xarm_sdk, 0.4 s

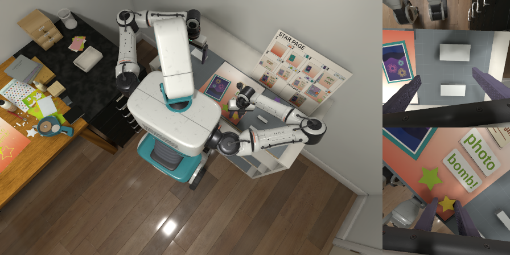R 312 -202 33, 0 0 -100, 54 -84 0, 41. L 444 168 151, 0 0 -100, -4 100 0, 128. Base. Camera -201 -217 1152, 27 16 -95, 53 -85 1
right.set_servo_cartesian([312.1, -202.1, 32.6, 180.0, 0.1, 32.5])
right.set_gripper_position(274)
left.set_servo_cartesian([443.9, 167.8, 151.2, 179.9, 0.0, -177.5])
left.set_gripper_position(850)
base.move(0.0, 0.0, 0.0)

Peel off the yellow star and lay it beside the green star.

right.set_servo_cartesian([312.1, -202.1, 35.1, 180.0, 0.1, 32.5])
right.set_gripper_position(374)
